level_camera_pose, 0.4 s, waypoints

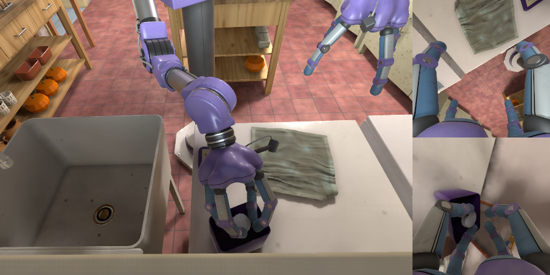R 63 504 171, 26 71 -65, -48 -50 -73, 41, tips 0 -36 178, 24 0 174, 0 24 173, -34 8 177. L 357 361 537, 0 100 0, -98 0 -21, 195, tips 0 110 179, 110 0 179, 0 -110 179, -110 0 179. Camera 643, -3 77 64, 100 4 0
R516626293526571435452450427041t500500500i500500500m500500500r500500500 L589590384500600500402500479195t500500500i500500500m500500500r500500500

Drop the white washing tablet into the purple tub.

R516626293526571435452450427047t500497499i512500503m500512503r498493499
